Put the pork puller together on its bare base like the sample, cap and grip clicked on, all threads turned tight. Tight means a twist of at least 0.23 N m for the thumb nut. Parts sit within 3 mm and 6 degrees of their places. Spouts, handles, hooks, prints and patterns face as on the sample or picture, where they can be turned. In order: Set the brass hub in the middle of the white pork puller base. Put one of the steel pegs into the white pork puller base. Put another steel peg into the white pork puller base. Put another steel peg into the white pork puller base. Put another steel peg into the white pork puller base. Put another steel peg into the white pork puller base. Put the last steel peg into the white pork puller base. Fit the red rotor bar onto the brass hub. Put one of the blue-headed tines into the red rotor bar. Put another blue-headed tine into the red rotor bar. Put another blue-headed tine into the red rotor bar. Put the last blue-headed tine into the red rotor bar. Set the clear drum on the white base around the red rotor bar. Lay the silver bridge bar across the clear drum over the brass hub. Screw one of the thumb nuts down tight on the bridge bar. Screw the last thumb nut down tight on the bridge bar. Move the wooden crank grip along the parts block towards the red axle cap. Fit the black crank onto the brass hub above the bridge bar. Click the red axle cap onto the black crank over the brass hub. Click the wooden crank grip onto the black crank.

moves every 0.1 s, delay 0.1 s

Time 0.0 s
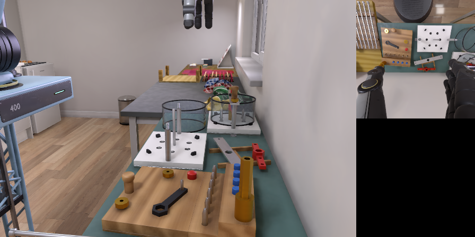C517 R511494440500600500519500598152t500408676i530590678m500590678r470590678e400392443

hold
Ri500503499r500503499
Ri500513494r500513494
Ri500520490r500520490
Ri500528482r500528482
Ri500522485r500522485
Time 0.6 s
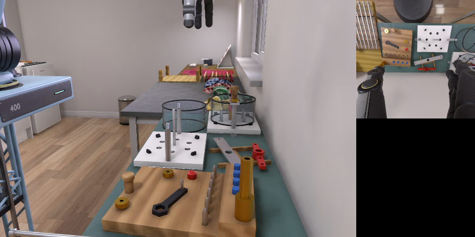C517 R511494440500600500519500598152t500408676i530609669m500590678r470609669e400392443

Ri500515489r500515489
Ri500508494r500508494
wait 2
R500500499t500504500m500497500
R501501498t500507500m500493500
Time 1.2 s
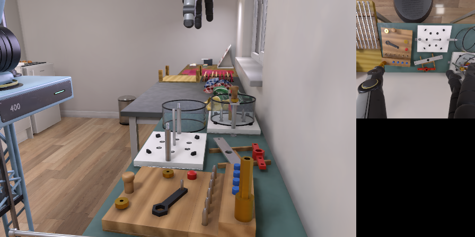C517 R511494440500600500519500598152t500407676i530624658m500590678r470624658e400392443

R501503495t500510500m500490500
R502505492t500511500m500489500
R503507489t500510499m500489499
R504509486501500500500t500508499m500489499
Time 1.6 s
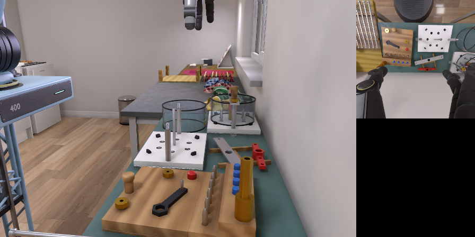C517 R512496437500600500519500598136t500419676i530624658m500578679r470624658e402392442

R505512483t500507499m500490499
R505514480t500506500m500490500
R506515477t500507500m500489500
R507516475501501499500t500507500m500488500
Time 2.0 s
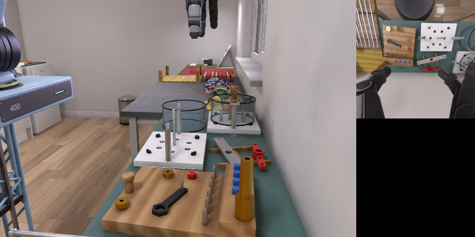C517 R514501429500600501519499598115t500427676i530624658m500565678r470624658e406394439

R508517475t500508500m500488500
R507518474t500509500m500488500
R507518474t500509500m500488500
R507518474500500500500t500509500m500488500
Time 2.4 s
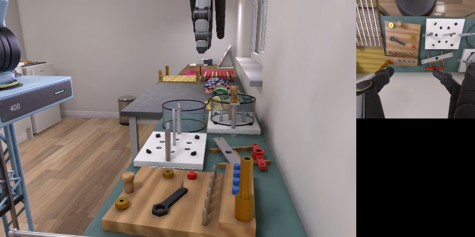C517 R517509418500600502519498598092t500435676i530624658m500551678r470624658e412396434

R507518474t500509500m500488500
R508518475t500509500m500488500
R507517475t500510500m500488500
R507518474501500499500t500509500m500489500
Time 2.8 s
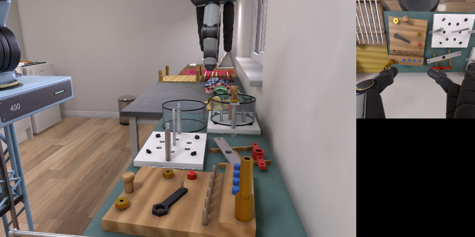C517 R521517407500600503519497598069t500445676i530624658m500537678r470624658e419400428

R507518474t500510500m500495500
R507518474t500511500m500496500
R507518475t500512500
R507519475500501500500t500512500
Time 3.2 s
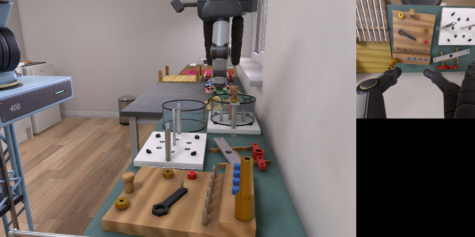C517 R524525395501600504519496598050t500456676i530624658m500529678r470624658e425405422

R507519474t500512500
R507519475t500507498i500499500m500488497r500499500
R507519476t500501499i500501499m500500501r500501499
R507519475500500499500t500502500m500502501
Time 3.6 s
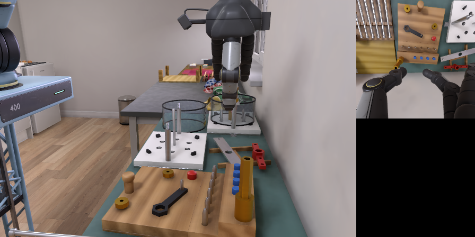C517 R527533384500600504520496598033t500467675i530622660m500524677r470622660e431410415

R507519477501500499500t500502501i500505496r500505496
R506517478
R505516481i500502498m500501500r500502498
R505515484t500501500
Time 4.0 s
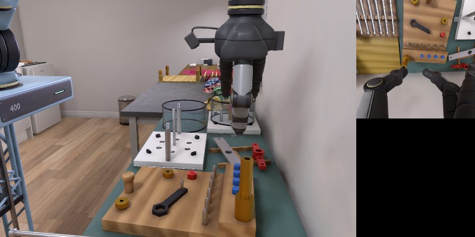C517 R530541374501600505520495598036t500469676i530625657m500528678r470625657e436416409

R504514486
R503512488
R502510491
R502508494
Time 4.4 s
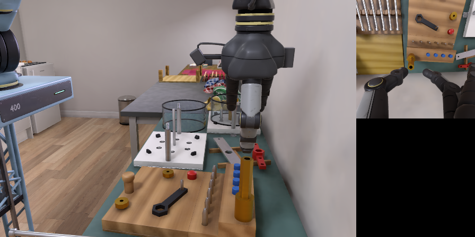C517 R531547368501600505520495598036t500469676i530625657m500528678r470625657e439420405

R501506496
R500504498
R500502500
hold
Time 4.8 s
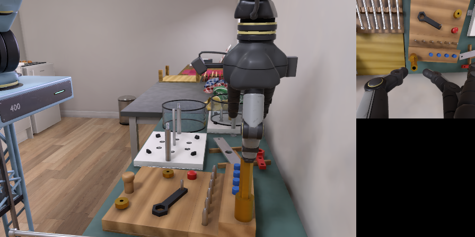C517 R532550367501600505520495598036t500469676i530625657m500528678r470625657e440421404

hold
R500500500
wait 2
R499506500
R499512499501501500500
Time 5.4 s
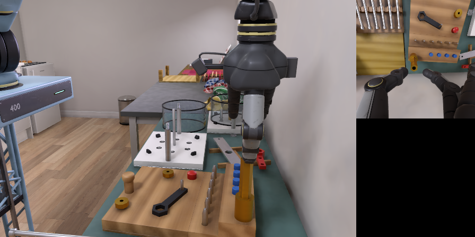C517 R532551367501600505520495598036t500469676i530625657m500528678r470625657e440422404

R499518499
R498521499t500502500m500498500
R498522500t500505500m500495500
R499521500t500505500
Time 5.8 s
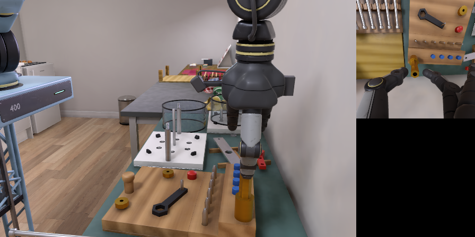C517 R531560367501600506521494598033t500471676i530625657m500527678r470625657e443425402

R500517499t500505500m500495500
R500512500t500505500m500494500
R500507500t500505500
Rt500505500m500494500
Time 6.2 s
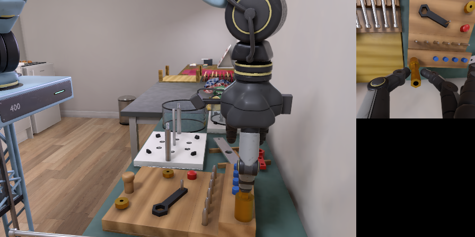C517 R531565366501600506521494598021t500476676i530625657m500520678r470625657e445428400

Rt500505500m500494500
Rt500499500m500494500
Rt500505498m500493497
Rt500513495i500495504m500481491r500495504
Rt500522490i500493506m500471484r500493506
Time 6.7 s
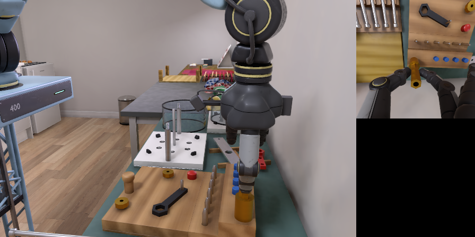C517 R531565366501600506521494598016t500477676i530624657m500516678r470624657e445428400

Rt500524490i500493506m500468483r500493506
Ri500492506m500468483r500492506
Rt500523490i500492506r500492506
R500498500i500492506r500492506
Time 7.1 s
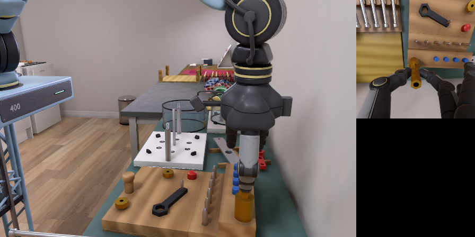C517 R531566366501600506521494598013t500479675i530616664m500516678r470616664e445428400

R500497500i500492505r500492505
Ri500492505r500492505
Ri500492505r500492505
Ri500492505r500492505
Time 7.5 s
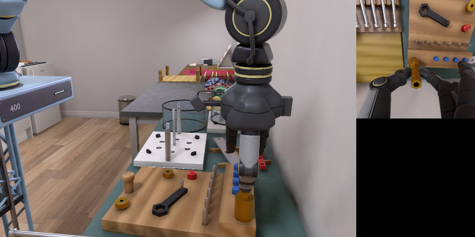C517 R531566366501600506521494598013t500479675i530606671m500516678r470606671e445428400

hold
R500495501
R500490501
R497485507
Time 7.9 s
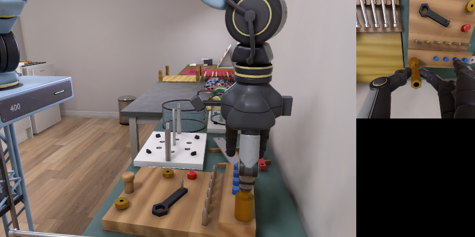C517 R531565366501600506521494598013t500479675i530599675m500516678r470599675e444427401

R494482518
R490479532
R486477544500499500500
R483477552e483473532
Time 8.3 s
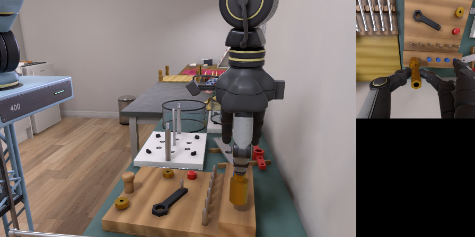C517 R528558376502600506521494598013t500479675i530599675m500516678r470599675e439418408

R482479556500499500500
R483480558500498501500
R482481557
R481481557
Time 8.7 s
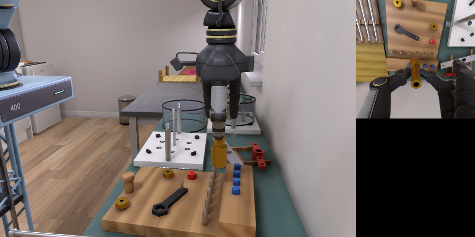C517 R521549401501600505519495598013t500479675i530599675m500516678r470599675e430408422

R481482558500499500500
R482483558
R482484558501499501500
R482484558501499501500
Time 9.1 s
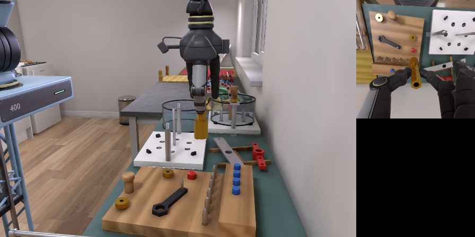C517 R513542427502600505518495598013t500479675i530599675m500516678r470599675e421400434

R482484558
R482485557500499500500
R484487552
R486489546501499501500
